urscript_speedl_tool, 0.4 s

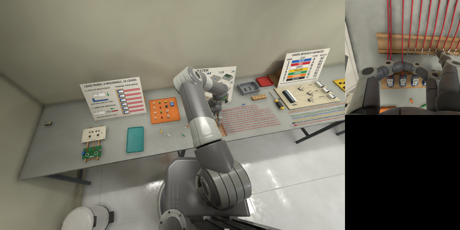R 313 957 593, 3 100 -7, 19 -8 -98, 0, tips 0 -9 159, 30 95 176, 0 8 162, -30 94 176. Base. Camera 986, 0 85 53, 100 0 0

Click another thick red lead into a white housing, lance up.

speedl(in_tool([-0.003, 0.002, 0.000, 0.00, 0.00, 0.00]), a=5)
rq_move(247)
set_thumb([0.000, -0.059, 0.028])
set_index([0.000, 0.060, -0.034])
set_middle([0.000, 0.084, 0.050])
set_ring([0.000, 0.060, -0.038])
set_base([0.000, 0.000, 0.000])
